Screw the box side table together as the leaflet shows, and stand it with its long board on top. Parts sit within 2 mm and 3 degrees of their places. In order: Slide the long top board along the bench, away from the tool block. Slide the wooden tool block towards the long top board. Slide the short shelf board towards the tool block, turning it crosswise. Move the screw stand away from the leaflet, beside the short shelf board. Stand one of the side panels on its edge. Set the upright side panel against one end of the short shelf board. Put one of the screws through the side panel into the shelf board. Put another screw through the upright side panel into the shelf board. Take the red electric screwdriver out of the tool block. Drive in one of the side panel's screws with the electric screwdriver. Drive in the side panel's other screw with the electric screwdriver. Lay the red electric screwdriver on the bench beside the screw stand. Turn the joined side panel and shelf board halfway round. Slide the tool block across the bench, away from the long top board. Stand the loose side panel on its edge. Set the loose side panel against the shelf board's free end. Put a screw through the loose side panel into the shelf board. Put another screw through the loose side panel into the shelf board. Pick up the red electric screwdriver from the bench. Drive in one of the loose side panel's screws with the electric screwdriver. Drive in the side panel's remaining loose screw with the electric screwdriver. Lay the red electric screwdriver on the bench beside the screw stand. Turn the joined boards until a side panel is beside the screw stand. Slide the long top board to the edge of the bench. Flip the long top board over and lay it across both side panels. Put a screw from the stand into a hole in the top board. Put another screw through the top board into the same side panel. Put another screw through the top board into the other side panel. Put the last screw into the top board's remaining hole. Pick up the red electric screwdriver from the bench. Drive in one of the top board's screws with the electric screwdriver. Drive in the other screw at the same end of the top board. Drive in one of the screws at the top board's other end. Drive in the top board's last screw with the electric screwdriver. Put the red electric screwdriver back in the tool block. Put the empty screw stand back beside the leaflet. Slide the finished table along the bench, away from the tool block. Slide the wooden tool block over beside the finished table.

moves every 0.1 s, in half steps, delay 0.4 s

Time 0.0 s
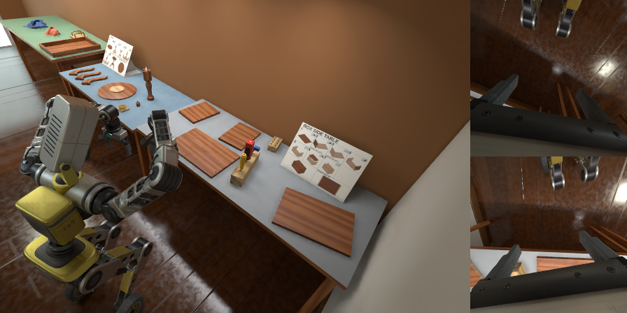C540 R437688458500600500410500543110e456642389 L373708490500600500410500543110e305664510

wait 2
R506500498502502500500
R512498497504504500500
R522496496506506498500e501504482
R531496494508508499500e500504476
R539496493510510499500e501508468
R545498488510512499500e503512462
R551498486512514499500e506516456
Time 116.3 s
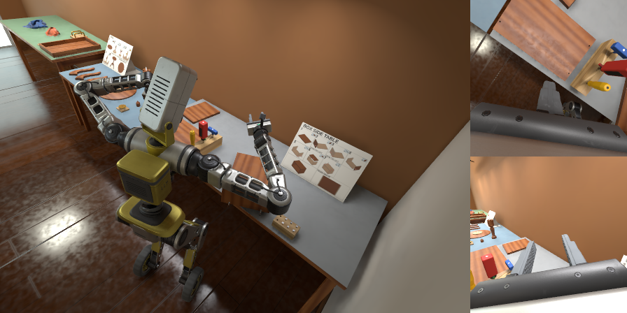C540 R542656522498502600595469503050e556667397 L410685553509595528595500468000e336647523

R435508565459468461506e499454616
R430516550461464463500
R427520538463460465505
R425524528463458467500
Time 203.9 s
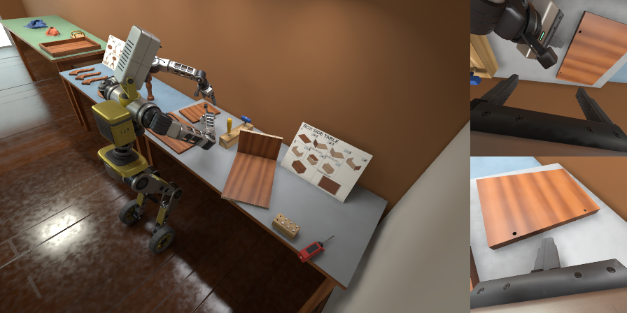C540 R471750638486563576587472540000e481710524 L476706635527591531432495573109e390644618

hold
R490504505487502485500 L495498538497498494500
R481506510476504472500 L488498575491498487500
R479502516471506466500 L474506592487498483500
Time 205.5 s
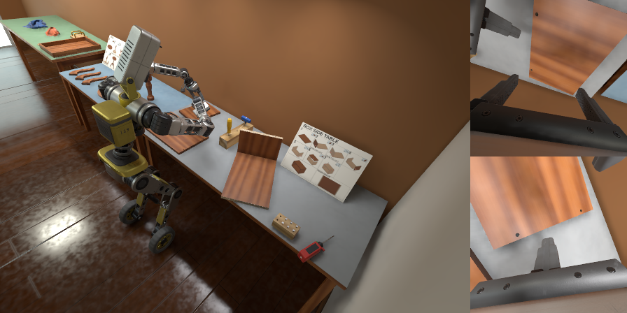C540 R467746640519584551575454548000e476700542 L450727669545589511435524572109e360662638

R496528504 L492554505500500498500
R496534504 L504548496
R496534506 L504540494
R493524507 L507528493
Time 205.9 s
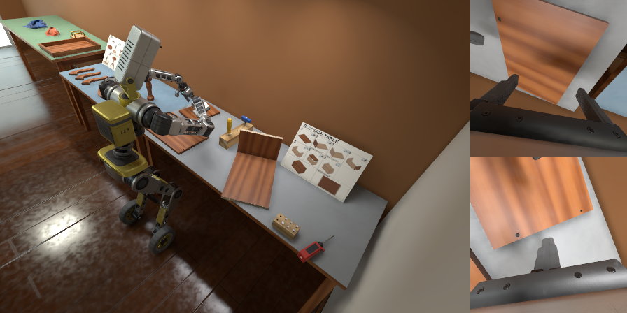C540 R467747640519584551575454548000e475700542 L440741676546588509436526572109e354670640

R491516507 L509516493
R491508509 L511508487
R489502511 L513502485
R491498509 L511498487
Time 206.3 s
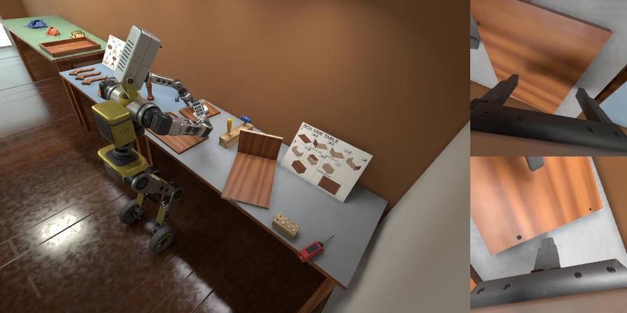C540 R466753641519584551575454548000e473702543 L441749675547588509436527572109e355675639

L511496489
R492498505504498502500 L511490489500500500500e510488501
R492496505506498504500 L511480487e508480503
R492496503509498507500 L513466487500502500500
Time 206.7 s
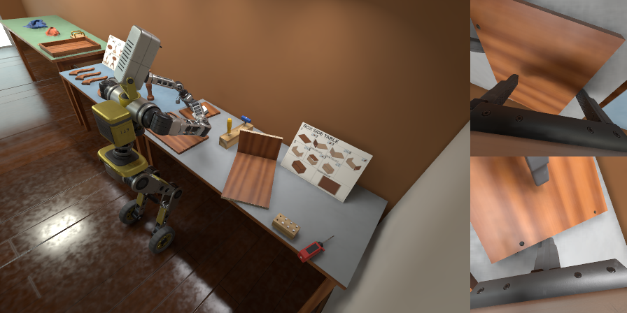C540 R465755643519584550575454547000e471703545 L443750673546588510436526572110e357675639

R492494503511498509500 L513460487500502500500
R494494502511498511500 L515456485502502500500
R494496503511498511500 L513460483502502500500
L513474487
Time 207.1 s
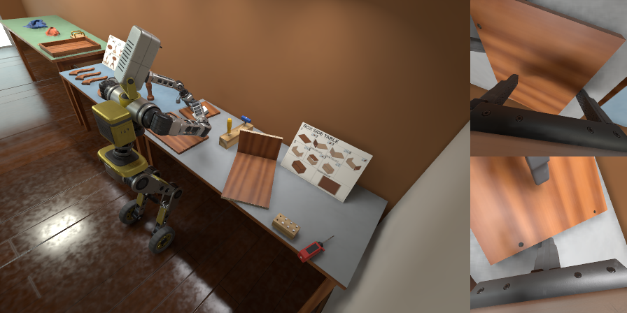C540 R466755642518583552576454546000e472704543 L443748673544589511435524572110e357672639

L509488491
hold
R492496505504498502500
hold
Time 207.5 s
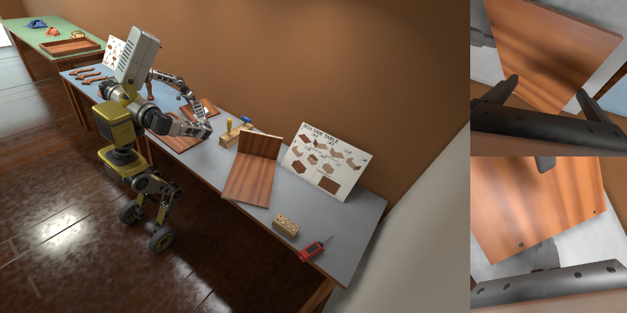C540 R466755642514581557578456544000e474705540 L444741671543589513435521573110e357667639

hold
R492496503506498504500 L515486483498500500500
R492496501509498509500 L522474476500500500500
R494496502513498511500 L527458470502502500500
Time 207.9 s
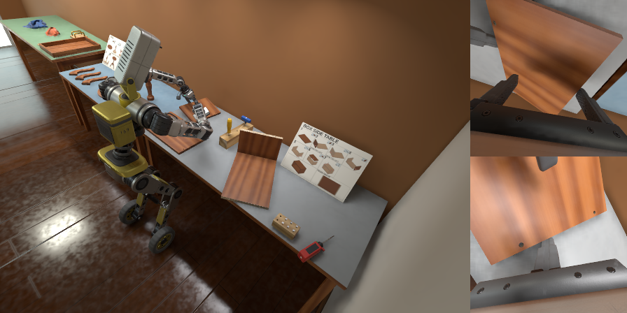C540 R466755642514581557578456543000e474705540 L444740671543589513435521573110e357667639

R492496503515496513500 L527452468502502502500
R492494503517496515500 L531446464502502502500
R492494503519498516500 L535448461502502502500
R492494505519498516500 L538450457502502502500
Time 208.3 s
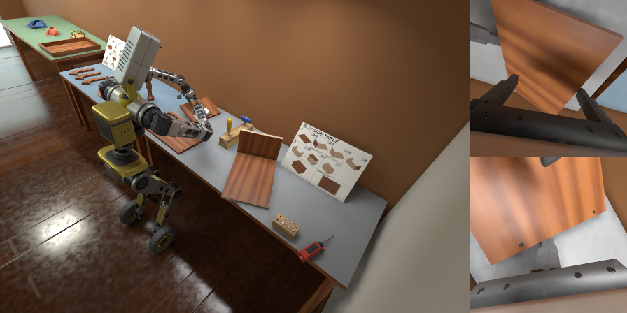C540 R467755641511579560580457541000e475707537 L446736670541590516434518573110e358663639

R492494505519496516500 L540454453502502502500
R489494507519496516500 L542460449502502502500
R489494507519498516500 L545464445500502502500
R489494507517498515500 L547470442498504502500
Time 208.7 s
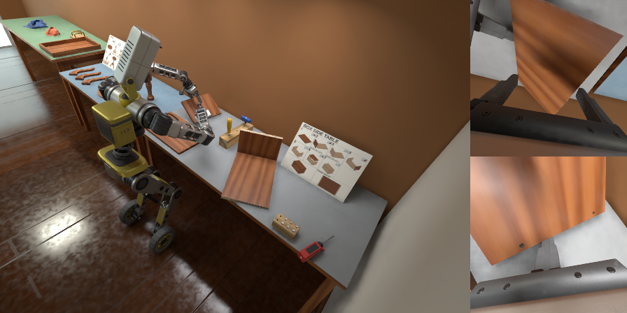C540 R467755640505573568583460537000e477709533 L450726665538591520433512573110e361658637

R489494507515498513500 L549476440498504502500
L549486440498502502500e544484476
R489494507 L547494440496502502500
R492494505504496502500 L547504438494502500500
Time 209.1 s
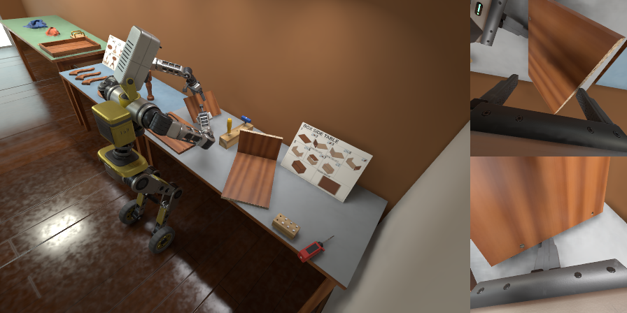C540 R468755640497565576588465533000e478712527 L458714657533591526433503574110e370649633

R494496503 L547510440496500500500
R502498500 L542506451498500500500
R506502497 L538510457496500502500
R504500496 L533514463496500502500
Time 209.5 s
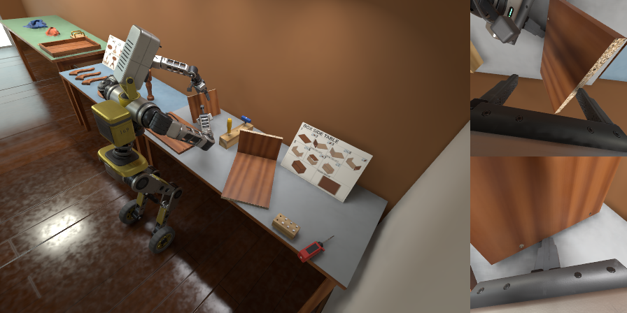C540 R467754640495562579588466532000e478712526 L466709646530591529434498575110e379645627

R502500496 L529514468498500502500
L518514479
R502500498
R509492493 L500500500
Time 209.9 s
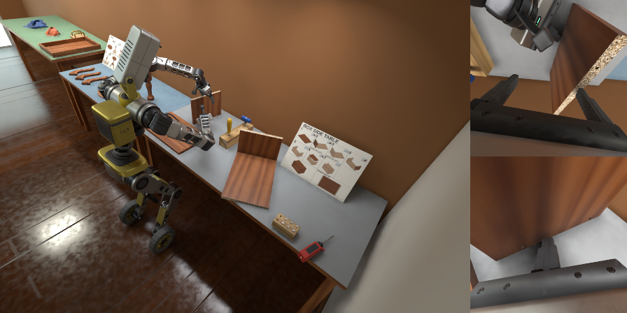C540 R467754640494561579588466533000e478712525 L474708638528591531433495574109e388645620

R517480483 L500488500
R524462476 L500478500
R522452474 L500474500
R516468481 L500484500
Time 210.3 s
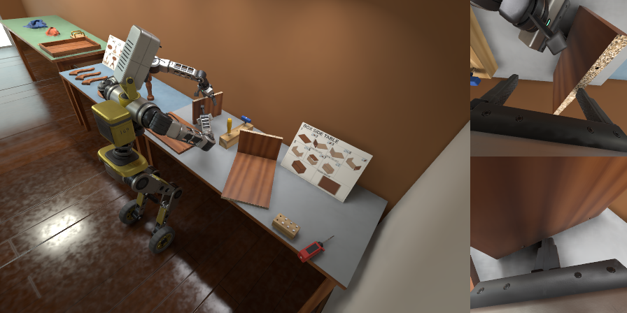C540 R468753639494561579588467533000e479712524 L476708635527591532434494574109e391646618

hold
hold
R500498502
hold
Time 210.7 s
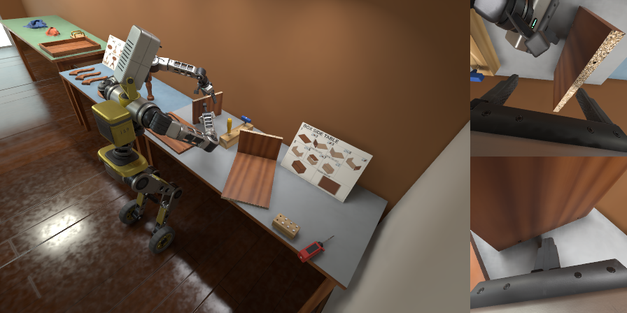C540 R472745634494561579588467533000e484709519 L476704635528591530433495574109e390644619

R488494481 L497504518496500502475
R466482447 L488508547490502505500
R450474422 L480514569485502509460
R445470413 L480516573483500511475
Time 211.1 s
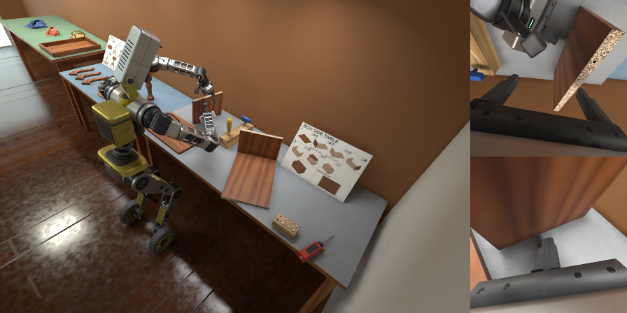C540 R472745634494561579588467533000e484709519 L476704635528591530433496574109e390644619

R445470413 L485528555487500509490
R445470413 L494542528
R457476432 L499554508500500500491
R479490466 L500558504
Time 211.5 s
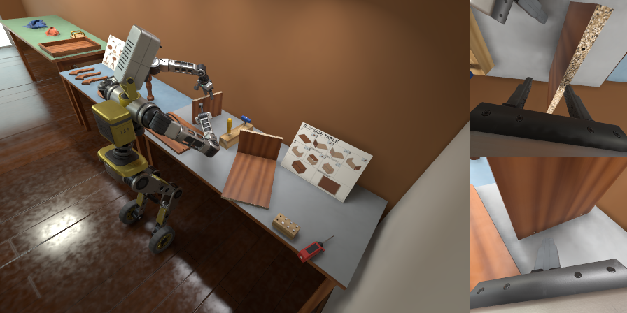C540 R465741622494561579588466533000e486711511 L474706646523595522434499575059e390648620

L500546502500500500500
L500522500
hold
hold
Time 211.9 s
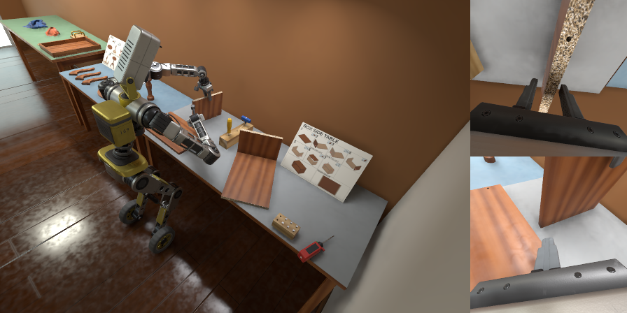C540 R455735606494561579588466533000e486712497 L472717651521596518434500575042e392658620

L500500500500500500492
L500500500
hold
hold
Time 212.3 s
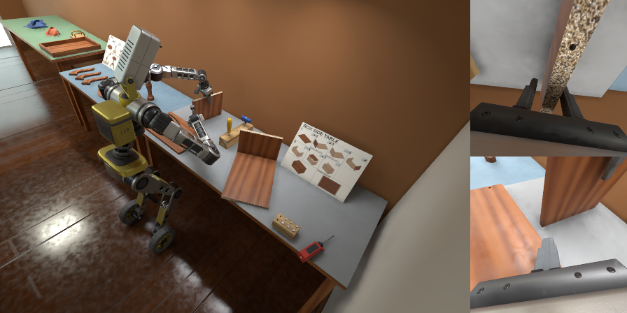C540 R455735606494561579588467533000e486712497 L472720651521596518434500575042e392659620

L500500500500500500466
hold
hold
hold
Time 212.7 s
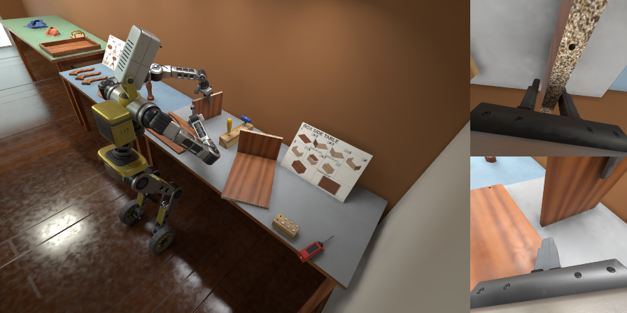C540 R455735606494561579588467533000e486712497 L472720651521596518434500575034e392659620

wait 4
R521484464484512505510 L500474500
R544468427467522507509 L500450498500498500500
R553460410459526509500 L497440494500490498500
R552462408459528511504 L491452485500480500500
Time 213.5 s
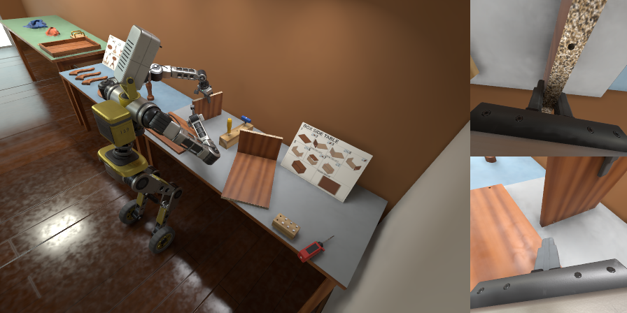C540 R455735606494561579588467533000e486712497 L472720651521596518434500575018e392659620

R552462408459528511500 L486468481502472500500
R552460408457528511505 L484478475502466500500
R552458406457528511500 L484484473500462500500e492470495
R552458406457526509504 L484484475500462500500e497474494
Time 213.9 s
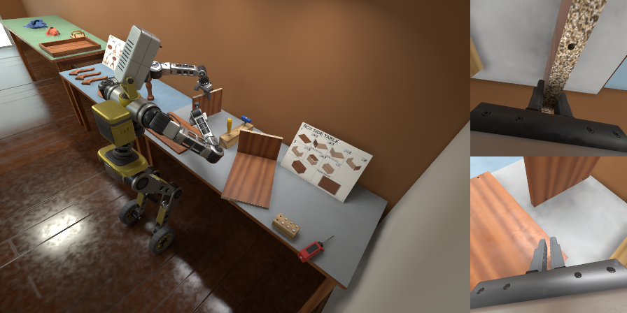C540 R465728589502579561595480523010e492703492 L471710650519596519429500570018e391653620

R552458406457526509500 L482484472500464500500e497474494
R550458406459528511504e514444475 L482486472500464498500e496474496
R548458406459528511500e513432467 L482488472500462498500
R545458411461526509500e511428467 L482488470500462500500
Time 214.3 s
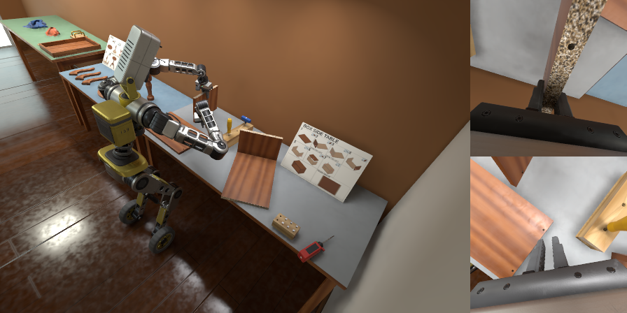C540 R475719570504594534599492508019e497692488 L468707644513596524413499548018e390648620

R529472444473516506500e506456480 L482490470500464500500
R510490479 L484492471500464500500
L484492471500464500500
L482492470500464500500
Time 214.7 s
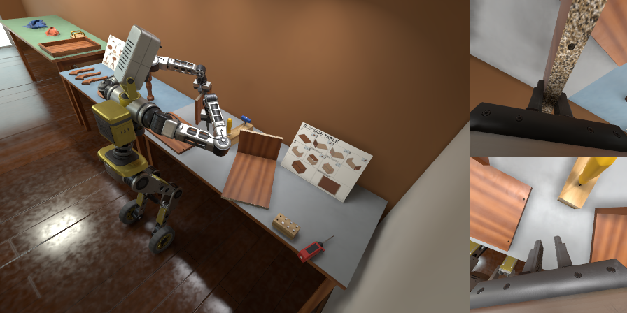C540 R485710550501600505599500489023e500679481 L464705639506596527403500522018e389643618

R500500500 L482492472500462500500
L482492472500462500500
L484492471500464500500
L483492468500464500500
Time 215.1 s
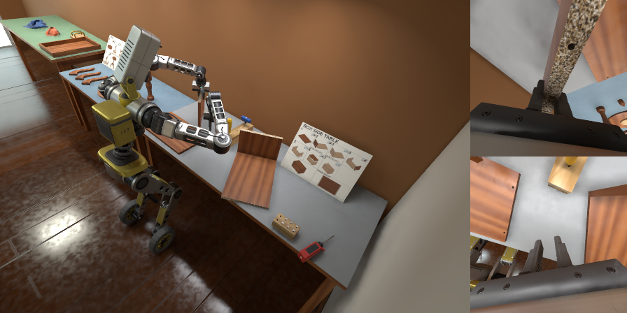C540 R487709548500600500599500487023e500677481 L461704633500596528400500499018e390641617

L482492470500462500500
L482492470500462500500
L484492471500464500500
L484492469500464500500
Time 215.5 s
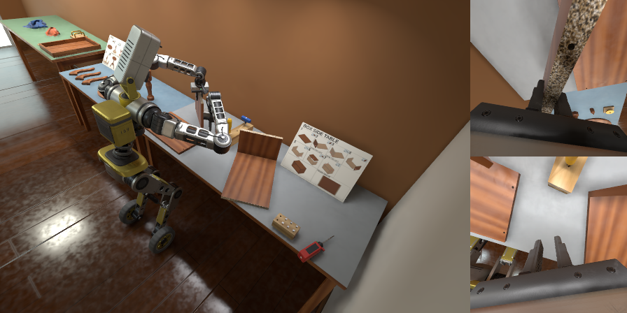C540 R487709548500600500599500487023e500677481 L457703626491596526405500468018e391638615

L484492469500464500500
L483492468500464500500e501486490
L483492468500462500500e499486490
L484492471500462500500e499488492
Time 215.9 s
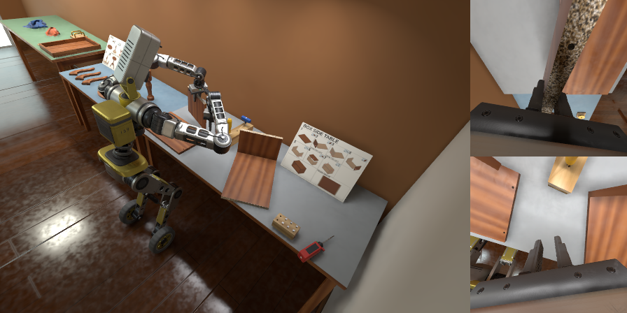C540 R487709548500600500599500487023e500677481 L453702620484596523418500442018e391636613

L484492469500464500500
L484492469500464500500
L484490469500462500500
L484492471500462500500
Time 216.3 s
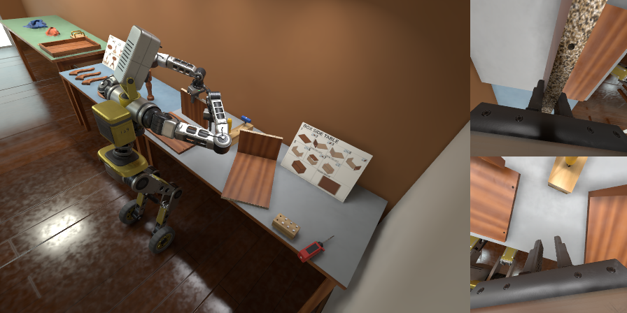C540 R487709548500600500599500487023e500677481 L450701613478596517438500422018e391634611

L484492471500464500500
L484492469500464500500
L486492469500462500500
L486492469500462500500
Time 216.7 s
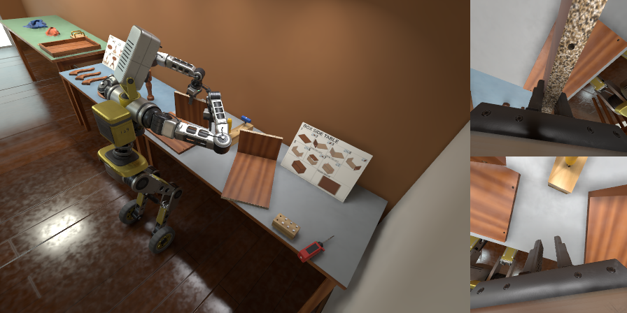C540 R487709548500600500599500487023e500677481 L446700607475596510462500408018e390632611

L484492469500464500500
L484492469500464500500
L486492469500464500500e491482493
L486492469500464502500e491480493
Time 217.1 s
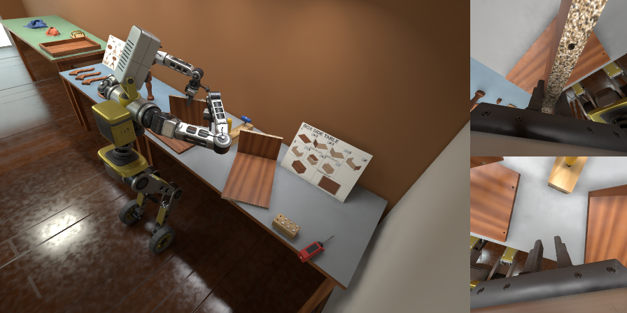C540 R487709548500600500599500487023e500677481 L443699600473596503489500401018e389630611

L486492469500462502500e490482495
L488492471500464500500
L491494483500480500500
L497494494500494500500
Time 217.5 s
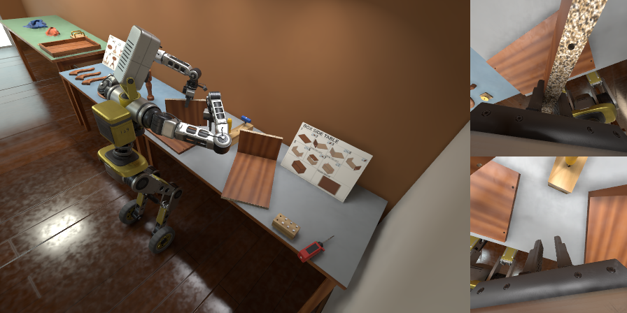C540 R487709548500600500599500487023e500677481 L440698594473596495516500401018e387626610

hold
hold
hold
B498500496
